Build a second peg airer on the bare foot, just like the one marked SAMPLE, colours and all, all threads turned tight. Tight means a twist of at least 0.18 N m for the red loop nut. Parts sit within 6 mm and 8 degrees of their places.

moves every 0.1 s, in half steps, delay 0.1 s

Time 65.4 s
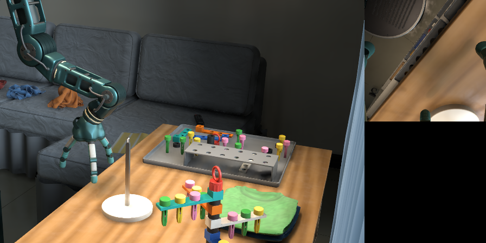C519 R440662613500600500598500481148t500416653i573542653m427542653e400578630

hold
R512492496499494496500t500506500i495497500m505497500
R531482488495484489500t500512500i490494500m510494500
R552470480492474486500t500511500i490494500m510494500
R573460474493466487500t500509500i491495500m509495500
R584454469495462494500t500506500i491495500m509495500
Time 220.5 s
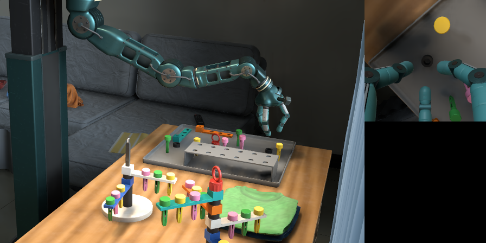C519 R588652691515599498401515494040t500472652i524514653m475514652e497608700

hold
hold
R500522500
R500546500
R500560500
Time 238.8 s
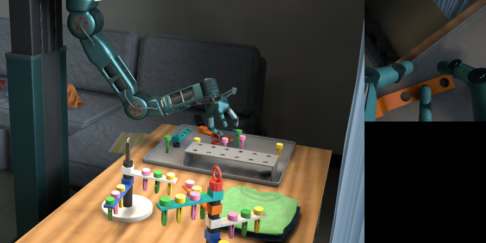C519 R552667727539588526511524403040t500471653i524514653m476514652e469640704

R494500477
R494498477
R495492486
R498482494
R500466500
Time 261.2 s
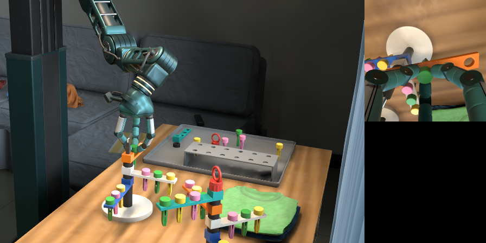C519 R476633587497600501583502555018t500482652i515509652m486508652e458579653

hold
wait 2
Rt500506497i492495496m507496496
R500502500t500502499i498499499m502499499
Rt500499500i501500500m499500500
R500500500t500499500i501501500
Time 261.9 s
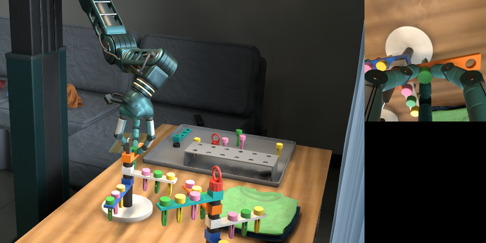C519 R476634587497600501583502555019t500481652i516509652m485508652e458579653

R501496502t500498500i502501500m499501500
R504490502t500497500i502501500m498501500
R506478505495506496500t500494500i505503500m493504500
R511468509487514492500i505503500m493504500
R523472518475526483500
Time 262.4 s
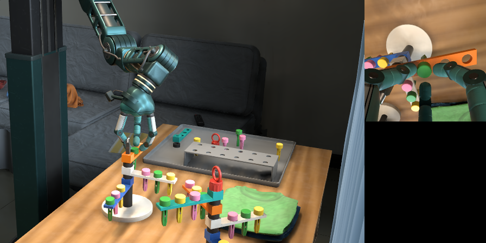C519 R477631588499600498585502552030t500476653i520511652m481511653e458580653

R535480524467536475500
R540488528466540470500i501501500
R541488529467540465500
R541490529469540461500
R538490529474538457500
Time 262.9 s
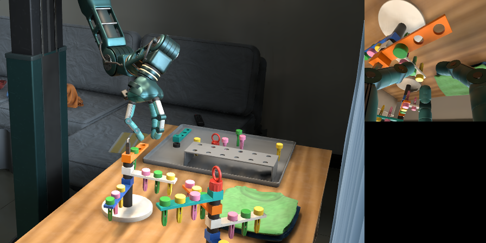C519 R487626593518592466597489523036t500474653i523513653m477513653e456591665

R541490529479536454500
R542490531482536451500
R542490531487534448500
R545490532495532445500
R546490533502530444500
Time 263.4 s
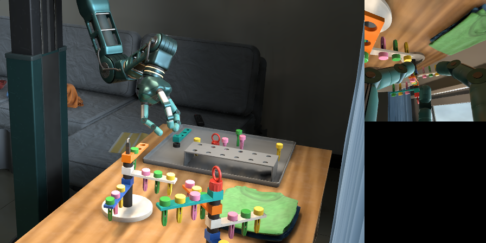C519 R499622601539571442586449496036t500474653i523513653m477513653e452600677

R549490534509530444500
R550488535517528445500
R551488537526526447500
R553488536531526451500
R555490535536526454500
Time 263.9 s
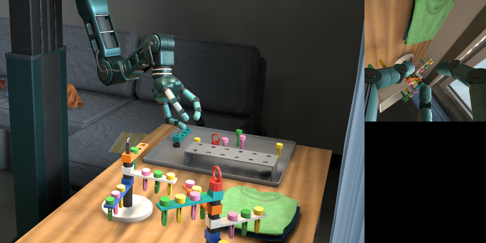C519 R513619610554556437547418467036t500474653i523513653m477513653e449604682

R556488536541526458500
R557488538547524463500
R559490537549524469500
R557490535551526475500
R559490537554530478500
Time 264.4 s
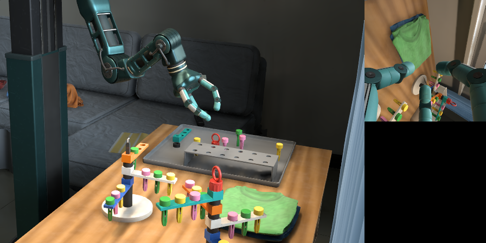C519 R528616620559560446507430429036t500474653i523513653m477513653e453601680

R560490538554530478500
R561490540553532481500
R561492540551534485500
R563492543549536486500
R566492543549538489500
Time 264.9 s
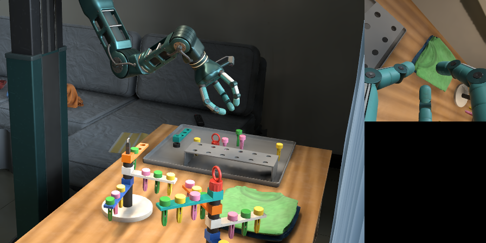C519 R544614631556573461473472408036t500474653i523513653m477513653e461596676

R567494545549542489500
R567494548547542493500
R566494551545544494500
R569494551544546496500
R570496553542548499500
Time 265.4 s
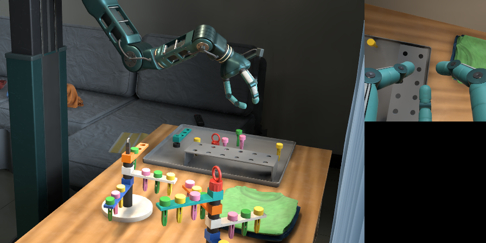C519 R562613644549584475437514423036t500474653i523513653m477513653e470590678

R571498557540548501500
R572498562537550503500
R571498564536552506500
R570496566532554507500
R568498567530554508500
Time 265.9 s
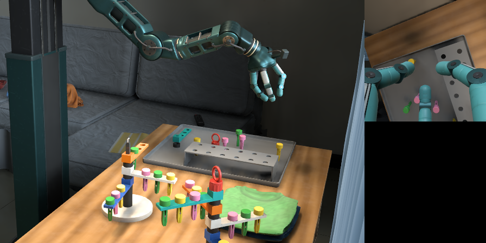C519 R581612661537592488411531468036t500474653i523513653m477513653e483581685

R559498558525546507500
R546498546517536507500
R523500525508522504500
hold
R499500498
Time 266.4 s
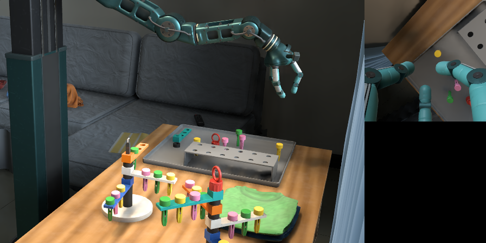C519 R593612673528596494404528504036t500474653i523513653m477513653e496567693

hold
hold
R500508500e500510500
R500520500e500522500
R500532500e500534500
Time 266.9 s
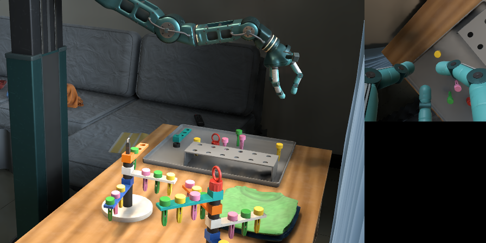C519 R593613673528596493404529504036t500474653i523513653m477513653e496568693

R499542498e500542500
R500554500e499544498
R500554500e500542500
R500542500e500540500
R500538500e500540500
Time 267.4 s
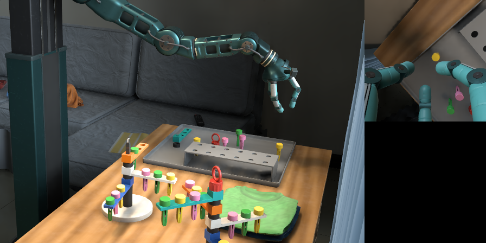C519 R593626673528596493404529504036t500474653i523513653m477513653e496578693

R500538500e500540500
R500540500e500540500
R500540500e500540500
R500540500e500540500
R500540500e500540500
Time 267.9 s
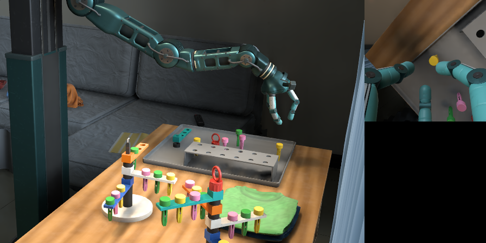C519 R593636673528596493404529504036t500474653i523513653m477513653e496589693

R500538500e500540500
R500538500e500540500
R500534500e500540500
R500526500e502540499
R500514500
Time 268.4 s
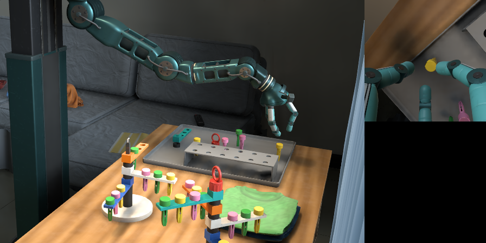C519 R593646673528596493404529504036t500474653i523513653m477513653e496600693

hold
hold
hold
hold
R499524498
